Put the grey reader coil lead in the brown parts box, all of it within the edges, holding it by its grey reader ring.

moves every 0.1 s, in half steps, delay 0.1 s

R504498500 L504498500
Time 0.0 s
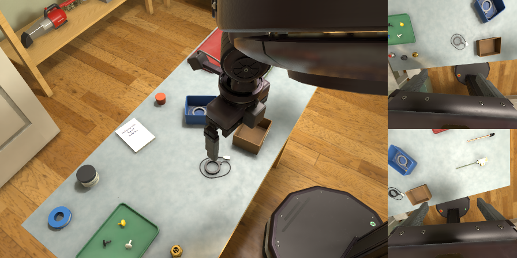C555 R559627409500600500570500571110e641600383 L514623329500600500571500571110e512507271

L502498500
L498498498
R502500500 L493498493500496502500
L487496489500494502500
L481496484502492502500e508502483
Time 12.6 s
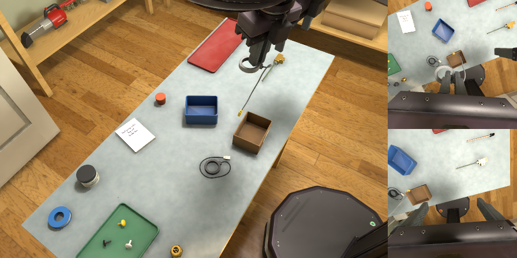C555 R559627409500600500570500571110e641601383 L528611370495600507587501549008e505519300

L504500502
hold
hold
hold
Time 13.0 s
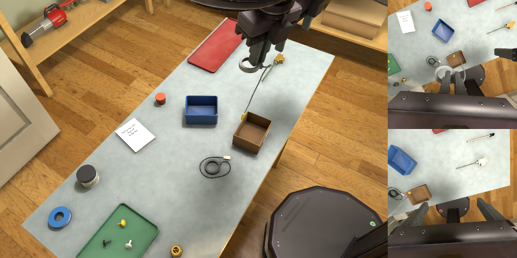C555 R559627409500600500570500571110e641601383 L528611370494600507587501549008e505519301

hold
hold
hold
hold
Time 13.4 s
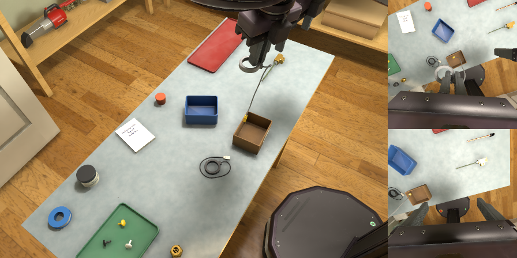C555 R559627409500600500570500571110e641601383 L528611370494600507587501549008e505519301

hold
hold
hold
hold
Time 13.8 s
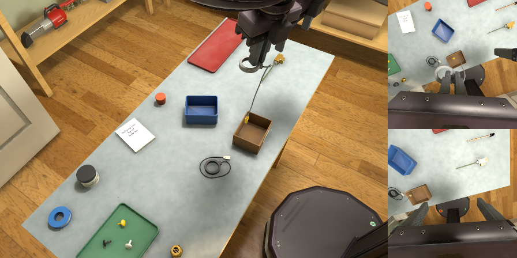C555 R559627409500600500570500571110e641601383 L528611370494600507587501549008e505519301

hold
L498508496500498500500
L495522493
L491540491
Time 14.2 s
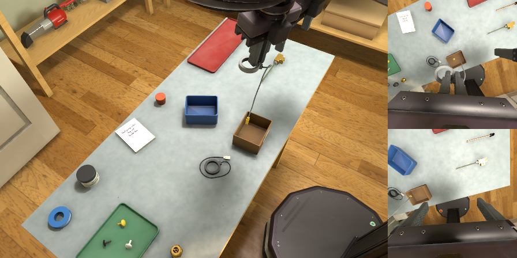C555 R559627409500600500570500571110e641601383 L528612370495600507587501550008e505520300

L487554491
L485560493500506500500e499520506
L484560497500512500500
L491554509500522500500
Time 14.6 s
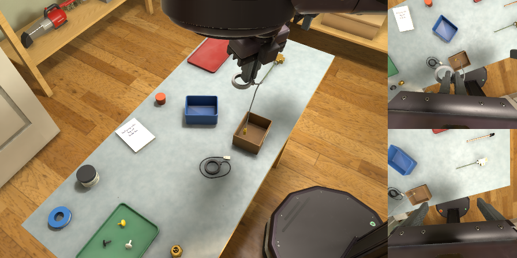C555 R559627409500600500570500571110e641601383 L524623368495600507588501548008e505524300

L498550520498530500500
L504544526498534502500
L508536525500536502500
L512530519500538500500
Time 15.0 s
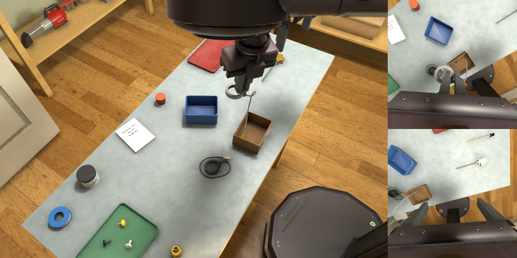C555 R559627409500600500570500571110e641601383 L523635371497600507596501529008e505529306

L515528511500538500500
L517526508500538500500e504508522
L518524506500536500500e504502522
L518522504500536500500e504504520
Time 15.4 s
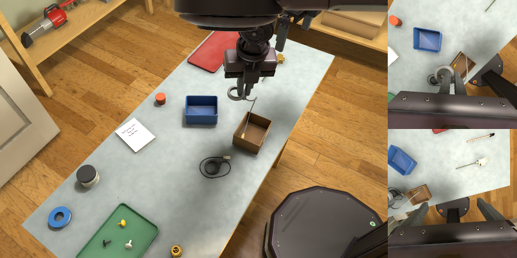C555 R559627409500600500570500571110e641601383 L525642375499600507600501500008e506532311

L516522499500538500500e504506518
L516520499500538500500
L516518499500536500500
L516518497500536498500e503518506
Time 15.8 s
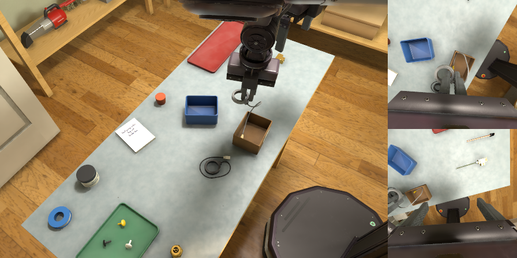C555 R559627409500600500570500571110e641601383 L528647375501600507596501471008e507532315

L512518497500538498500e502520500
L511518495500538500500
L511518495500536500500
L511518493500536500500e504520504
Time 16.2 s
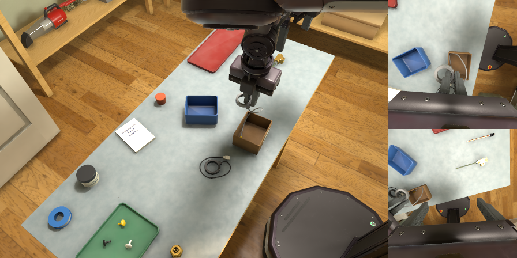C555 R559627409500600500570500571110e641600383 L531651375504600506583500445008e507535316

L513518493500538500500e502522498
L511518493500538500500
L509516495500538500500e505514511
L509516493500538500500e504518502
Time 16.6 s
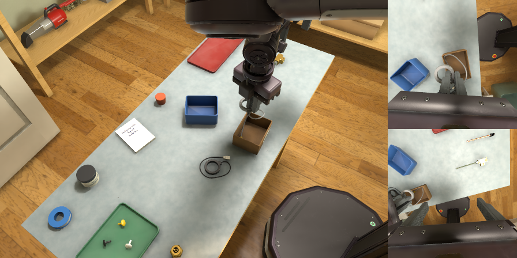C555 R559627409500600500570500571110e641601383 L532656373506600505564500423008e508539317

L511518493500536500500
L509518493500536500500
L507516495500538500500e505512511
L507518495500538500500e506520505
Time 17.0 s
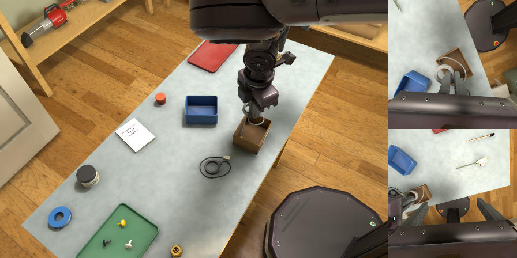C555 R559627409500600500570500571110e641601383 L534660372507600502539499408008e509541318

L507520495502536500500
L505518492502536502500
L505518492500538502500e506516505
L505518492500538500500e507522507
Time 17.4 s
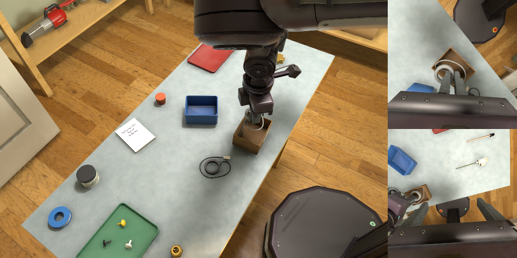C555 R559627409500600500570500571110e641601383 L535665370507600501512500401008e510544319

L503520492500536500500e507520507
L501524494500534500500e508524503
L501532492500532500500
L501540494500526500500
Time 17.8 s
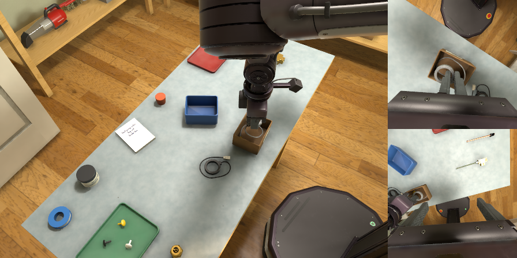C555 R559627409500600500570500571110e641601383 L535670369508600498483500401008e511549319

L501544494500520502500e515530511
L501538494502512502500e514534503
L500528496502506500500e510526499
L500522496e510520503
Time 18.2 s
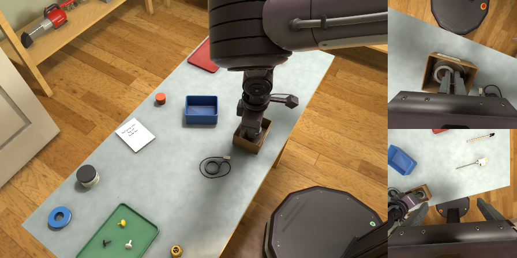C555 R559627409500600500570500571110e641601383 L534679368507600497468500405008e514555321

L502518496500502500500e509516507
hold
L502500500
hold
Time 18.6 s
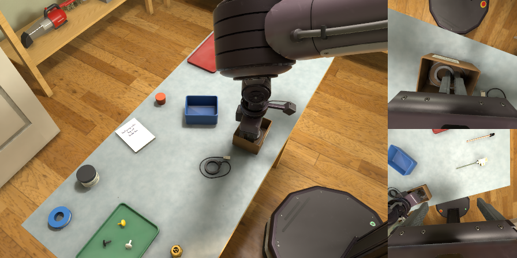C555 R559627409500600500570500571110e641600383 L534683367507600497466500406008e515558321

hold
L502498500500500500512
hold
hold
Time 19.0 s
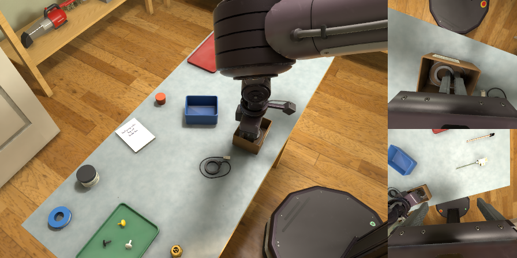C555 R559627409500600500570500571110e641600383 L534683367507600497466500406008e515558321

hold
hold
hold
hold
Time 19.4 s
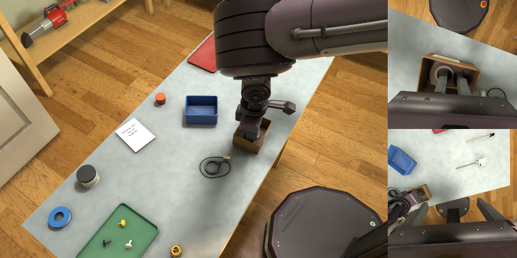C555 R559627409500600500570500571110e641600383 L534683367507600497466500406020e515558321

L502492498
L502484498
L502468500
L502450500
L502432498
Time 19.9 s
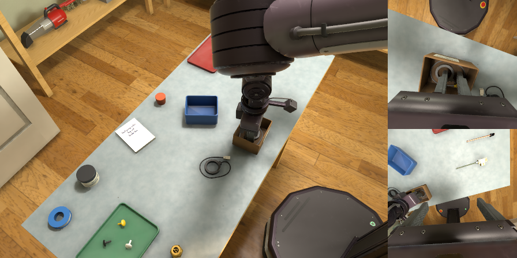C555 R559627409500600500570500571110e641600383 L534680367507600497466500406020e514556320

L502418498
L502410500
L502410498
L504420498e487454487
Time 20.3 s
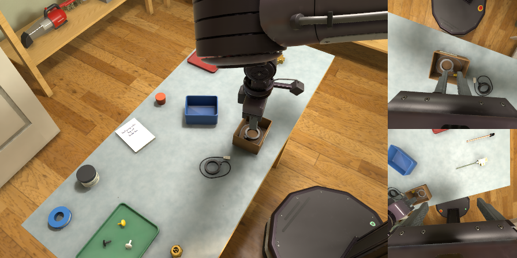C555 R559627409500600500570500571110e641600383 L534662367507600498466500406020e509546315

L504434500
L502452500
L502468500
L502484500
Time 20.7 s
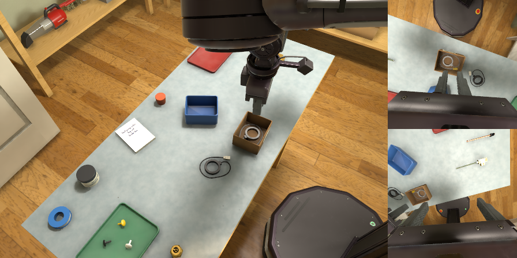C555 R559627409500600500570500571110e641600383 L534648367507600498466500406020e506538311

hold
hold
hold
hold
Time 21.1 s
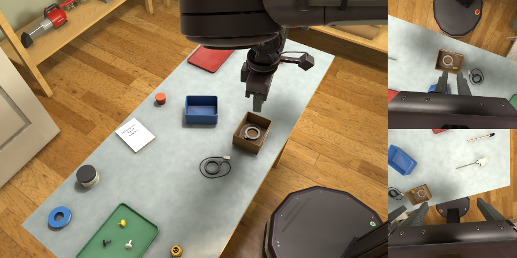C555 R559627409500600500570500571110e641600383 L534646367507600497466500406020e506537311

hold
hold
hold
hold
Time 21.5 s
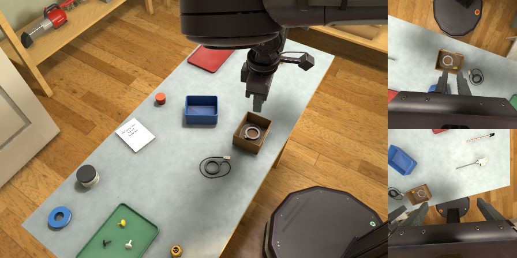C555 R559627409500600500570500571110e641600383 L534646367507600497466500406020e506537311

hold
hold
hold
hold
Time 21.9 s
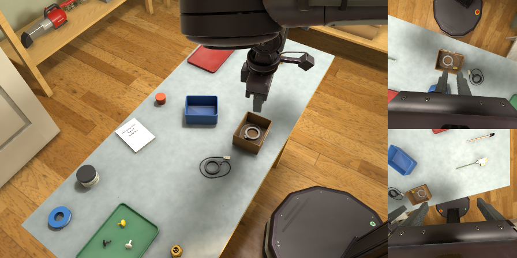C555 R559627409500600500570500571110e641600383 L534646367507600497466500406020e506537311

done
